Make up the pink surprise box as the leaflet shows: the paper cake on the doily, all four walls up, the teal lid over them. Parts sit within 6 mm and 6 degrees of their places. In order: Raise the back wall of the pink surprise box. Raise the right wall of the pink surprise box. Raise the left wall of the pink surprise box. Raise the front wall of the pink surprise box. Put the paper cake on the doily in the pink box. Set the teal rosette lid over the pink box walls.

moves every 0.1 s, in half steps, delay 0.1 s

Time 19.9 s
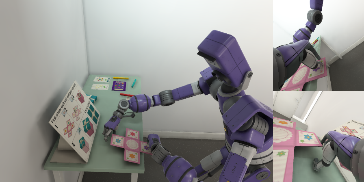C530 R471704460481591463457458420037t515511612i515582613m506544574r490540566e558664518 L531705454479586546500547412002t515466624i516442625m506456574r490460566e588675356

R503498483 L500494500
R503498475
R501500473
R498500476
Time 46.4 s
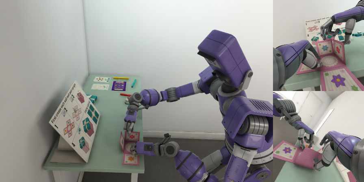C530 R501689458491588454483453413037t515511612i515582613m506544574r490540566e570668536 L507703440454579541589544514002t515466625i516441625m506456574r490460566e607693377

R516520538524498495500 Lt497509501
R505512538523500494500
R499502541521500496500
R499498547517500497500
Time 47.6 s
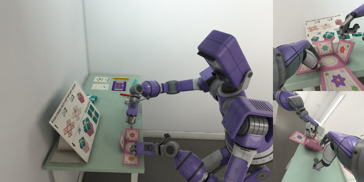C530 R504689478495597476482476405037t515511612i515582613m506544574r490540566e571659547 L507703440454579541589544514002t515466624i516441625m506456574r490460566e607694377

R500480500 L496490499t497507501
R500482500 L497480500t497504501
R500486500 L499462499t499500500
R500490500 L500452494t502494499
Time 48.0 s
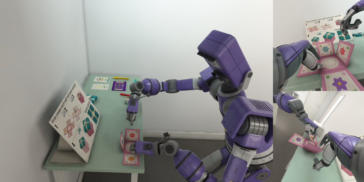C530 R504684478495597476482476405037t515511612i515582613m506544574r490540566e571657547 L506701440455579540589544514010t512473625i516441625m506456574r490460566e605693376

L500466494t503493499
hold
hold
hold
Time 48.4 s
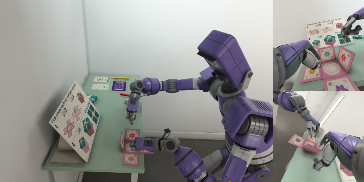C530 R504683478495597476482476405037t515511612i515582613m506544574r490540566e570657548 L506694439455579540589544514003t515467625i516441625m506456574r490460566e603692375

Lt500501500i499497501
Lt500510502i499485503
Lt500527502i499469502
Lt501536500i499461498
Lt500534497i500469495
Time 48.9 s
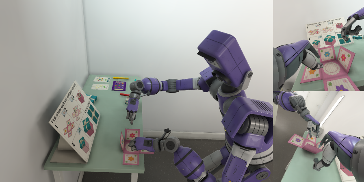C530 R504683478495597476482476405037t515511612i515582613m506544574r490540566e570657548 L506694439455579540589544514022t515477626i515425628m506456574r490460566e603692375

Lt500522496
hold
hold
hold
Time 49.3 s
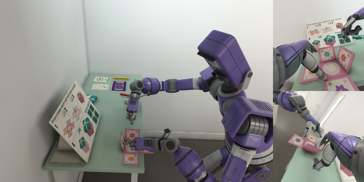C530 R504683478495597476482476405037t515511612i515582613m506544574r490540566e570657548 L506694439455579540589544514069t515511623i515399625m506456574r490460566e603692375

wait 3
Rt500499502i500502503
Rt501494507i500508508
Rt502487511i500516511
Rt500481509i500518507
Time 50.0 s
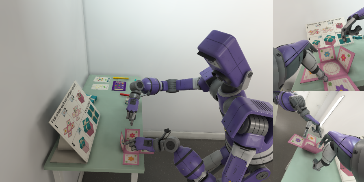C530 R504683478495597476482476405044t516507617i514589620m506544574r490540566e570657548 L506694439455579540589544514070t515512623i515399625m506456574r490460566e603692375

Rt498484504i501513502
Rt500491500
Rt500497499
hold
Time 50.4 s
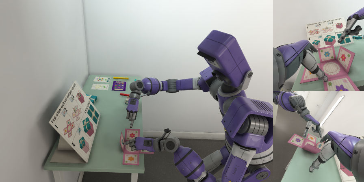C530 R504683478495597476482476405071t516489623i515605624m506544574r490540566e570657548 L506694439455579540589544514070t515512623i515399625m506456574r490460566e603692375

hold
Rt499499500
hold
hold
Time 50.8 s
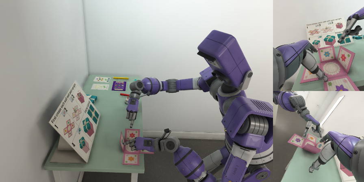C530 R504683478495597476482476405072t515487623i515605624m506544574r490540566e570657548 L506694439455579540589544514070t515512623i515399625m506456574r490460566e603692375

hold
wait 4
R511496483t500503501i500499500 L497498497497508500500t500495501i500501500
R524492467500502500500t500508502i500494502 L496498493494516500500t500488501i500506500
R528494463497510500500t500513501i500489501 L494496489494524500500t500485501i500510500
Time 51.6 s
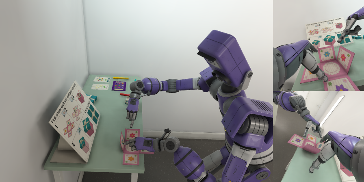C530 R505683477495597476482476405071t515488623i515605624m506544574r490540566e570657547 L506694439455580541589544511068t515511623i515400625m506456574r490460566e602691374

R524496470496520501500t500512500i500485501 L496496487493530501500t500487496i500508499
R521496476494526503500t500510500i500489500 L494496486492532503500t500488489i500509490
R520496477493526501500t500510500i500490500 L494498486493532501500t500495493i500506492
R518498479493526501500t500513500i500489500 L493498487493532501500t500498494i500504492
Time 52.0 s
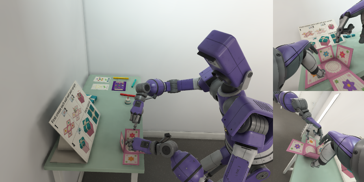C530 R510682470491596475470473408049t515503624i515589626m506544574r490540566e574659550 L505693437463582544589545491043t515492620i515413623m506456574r490460566e597683361

R517498477494528503500t500511500i500489500 L491496486492532503500t500498498i500501500
R520500477494528503500t500510500i500489500 L494496486492532503500t500493497i500505500m500500498r500500499
R520500477494528503500t500509500i500488500 L494498486493532504500t500498499i500501500m500501500r499500500
R520502477493528504500t500509500i500487500e517518500 L493498487493532504500t500497499i501504498m500500499r500500499
